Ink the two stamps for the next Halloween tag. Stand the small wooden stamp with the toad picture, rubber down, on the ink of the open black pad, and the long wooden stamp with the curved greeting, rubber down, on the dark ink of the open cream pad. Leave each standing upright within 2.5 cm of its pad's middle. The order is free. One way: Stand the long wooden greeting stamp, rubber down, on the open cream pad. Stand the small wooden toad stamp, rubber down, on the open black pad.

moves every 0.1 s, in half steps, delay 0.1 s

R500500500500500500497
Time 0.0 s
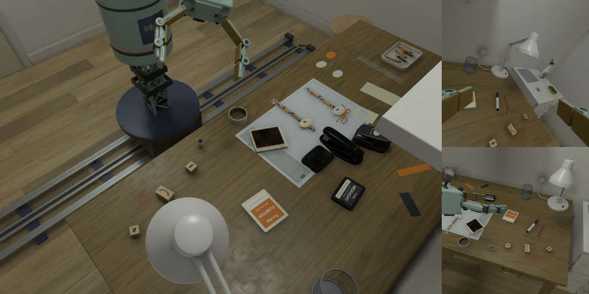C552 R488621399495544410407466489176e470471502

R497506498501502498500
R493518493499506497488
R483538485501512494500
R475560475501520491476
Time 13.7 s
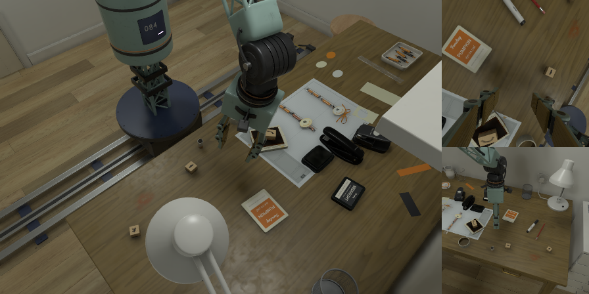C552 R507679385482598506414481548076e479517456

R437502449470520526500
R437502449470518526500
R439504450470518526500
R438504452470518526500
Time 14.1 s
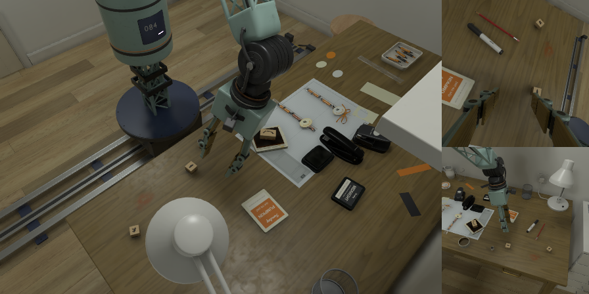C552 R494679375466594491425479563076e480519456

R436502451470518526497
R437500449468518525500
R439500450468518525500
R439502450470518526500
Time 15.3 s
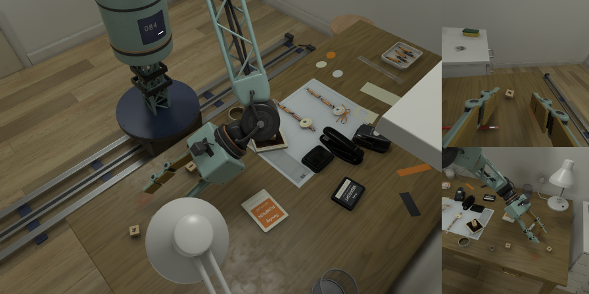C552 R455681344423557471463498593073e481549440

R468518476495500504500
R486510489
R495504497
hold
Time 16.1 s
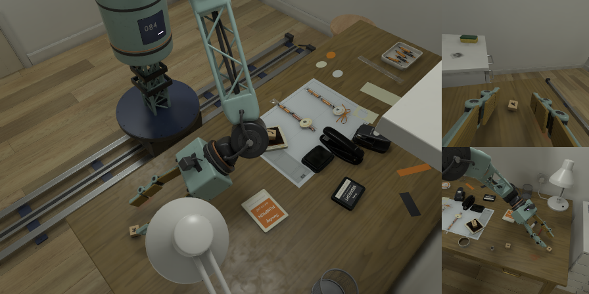C552 R449685339422555469463500593073e478554437

R476548490500498500485
R476546492
R483536494
R487526494
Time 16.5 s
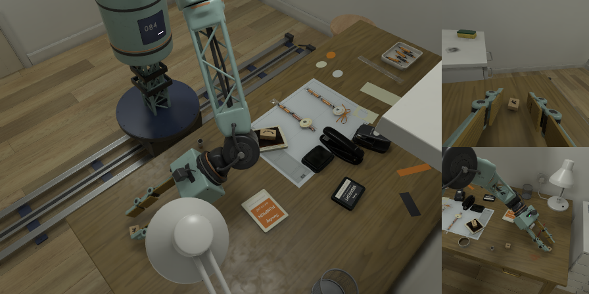C552 R444694337422554469463499593056e476561434

R490524496498500499460
R494516499498500499460
R498508499500500500460
R500502500500498500467
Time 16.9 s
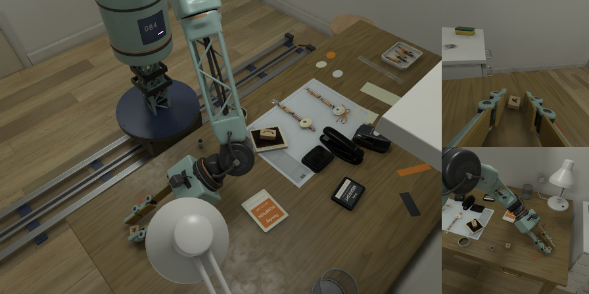C552 R442698336422554469463500593026e476564433

R500502500
hold
hold
R500490500
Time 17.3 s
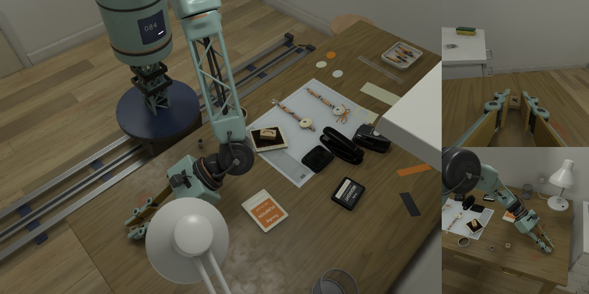C552 R442698336422554468463500593024e476563433

R500474500
R504446500
R514430504501496498500
R541430518503486499500
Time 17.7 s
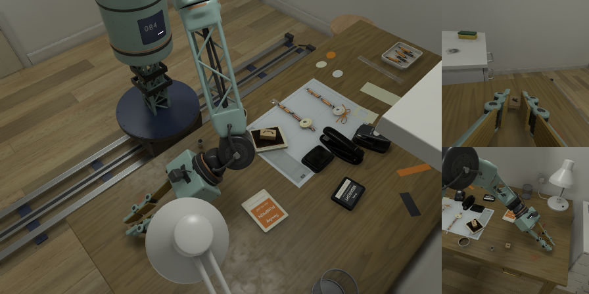C552 R444689337423554467461500592024e475555435

R567442532502476501500
R590464541499468502500
R596488546499464502500
R601500546502464501500
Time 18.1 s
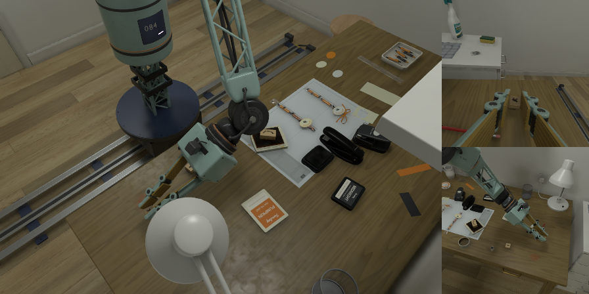C552 R460681344432554450441501581024e484540446

R604502546503464499500
R602500544503462499500
R599502545501462498500
R599502545501462498500
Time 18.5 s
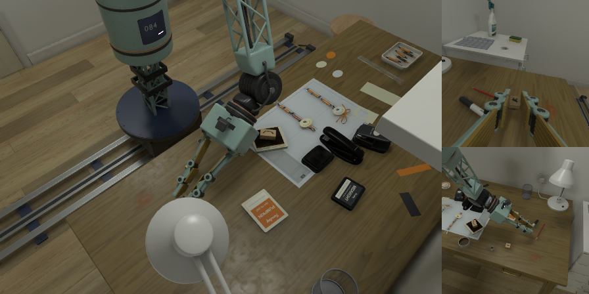C552 R481681354447553434422500562024e494533456

R601500546504462498500
R601500546503460499500
R601500546501460498500
R602502544501460498500
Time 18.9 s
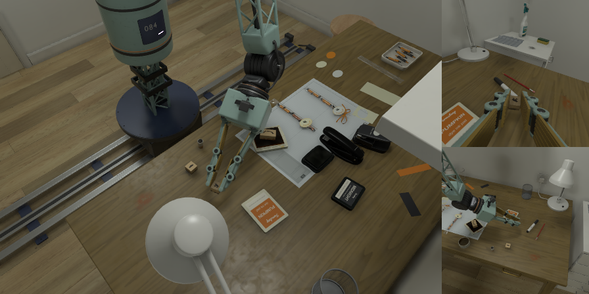C552 R502681364468553422407500538024e501527465

R600502543503462499500
R602502544503460499500
R600500543501460498500
R602500544501458498500
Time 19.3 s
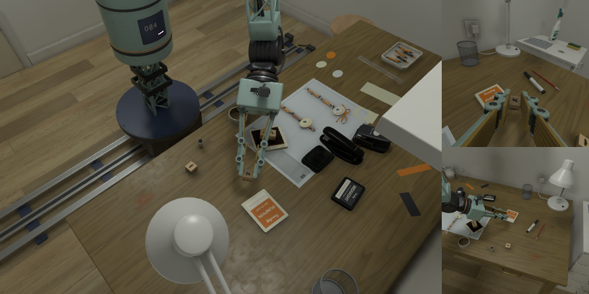C552 R523682374490554416401499512024e507524472

R603500543501458498500
R602500544502460497500
R600500543502460497500
R600502543501458498500
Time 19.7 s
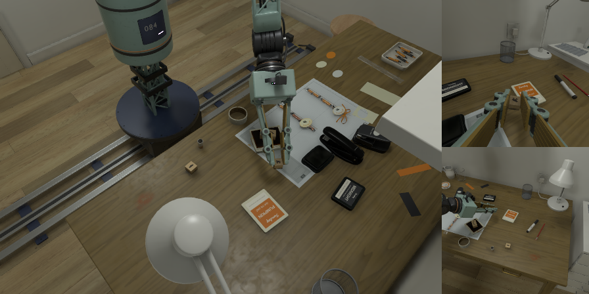C552 R545682383513554417401499484024e510523477

R600500543501458498500
R592500538501462498500
R577500531502466497500
R555500522502474497500
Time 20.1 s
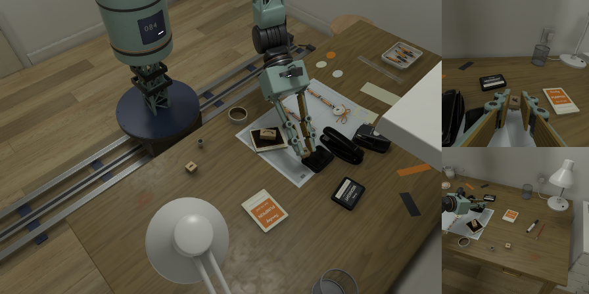C552 R563682392532555423408499461024e513522479

R535498512501482498500
R517498503
hold
hold
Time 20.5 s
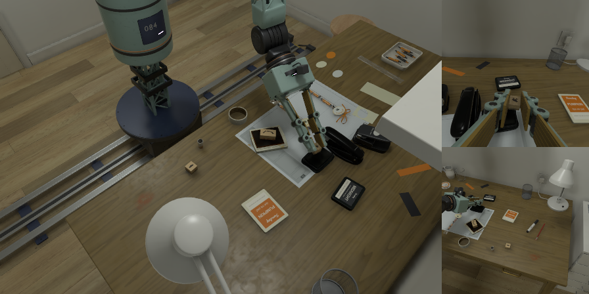C552 R568682394539555426411500453024e512522479

hold
hold
hold
R510506504
R518514509
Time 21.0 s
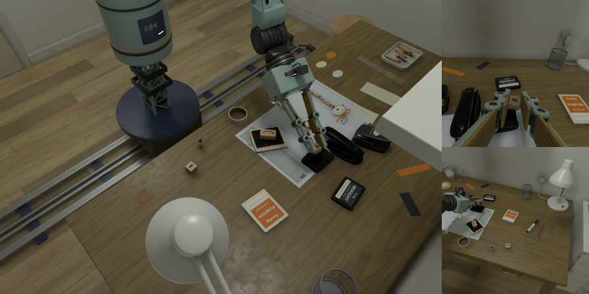C552 R569682394539555426412500453024e512522479

R523528512498500499500
R521540511
R515544507
R505540503
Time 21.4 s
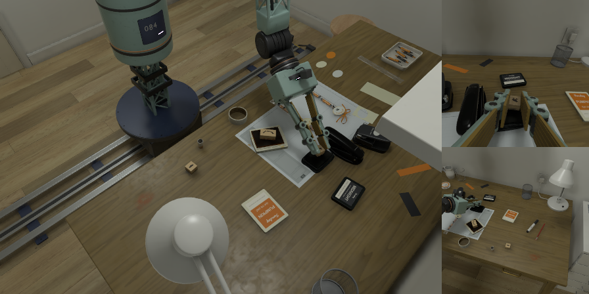C552 R573690396539554425411500454024e518530479

R500528500
R498520499502498501517
hold
R500502500
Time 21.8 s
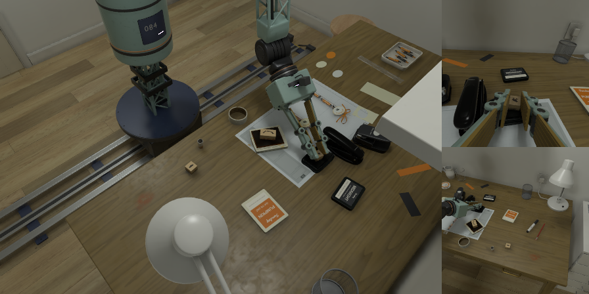C552 R573694396539554426412500453029e519533478

hold
R500500500
hold
hold
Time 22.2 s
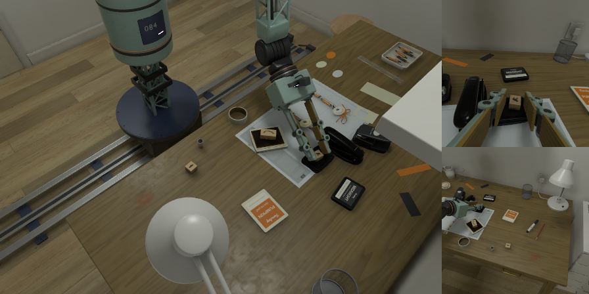C552 R573694396539555426412500453041e519533477

hold
R499486502
R497470505
R494448510
R491434518500500500529
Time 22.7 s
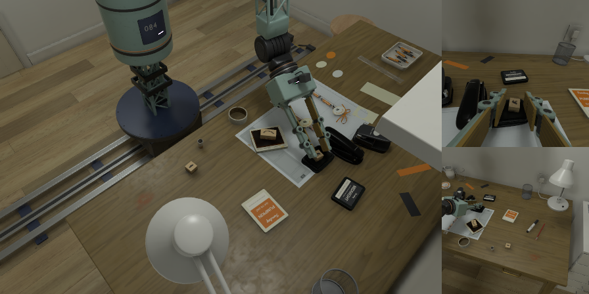C552 R572689397540554426412500453041e517528479

R482418536
R472416553500502500540
R469426558500502500540
R473440551500500500540
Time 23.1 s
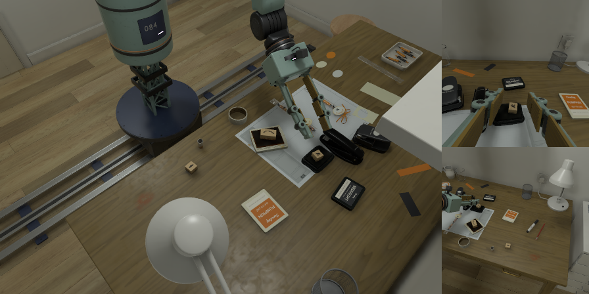C552 R567672407540554426412500453071e512512488

R480458539500500500529
R487472525
R495488511
hold
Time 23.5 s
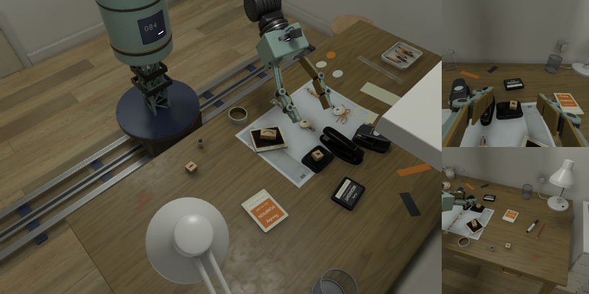C552 R564665413540554426412500453100e509505493

hold
hold
hold
hold
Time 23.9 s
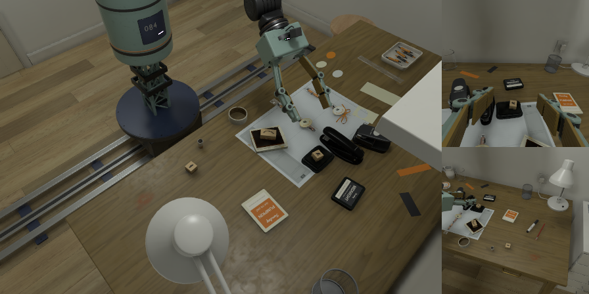C552 R564665413540554426412500453100e509505493

hold
hold
hold
hold
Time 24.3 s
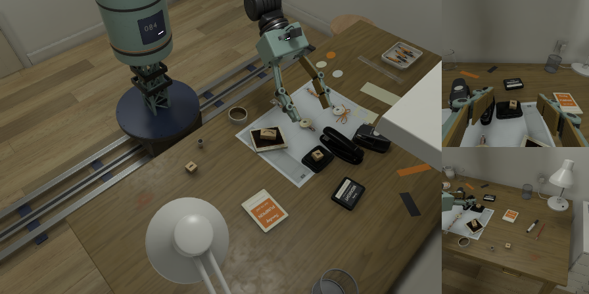C552 R564665413540554426412500453100e509505493

done
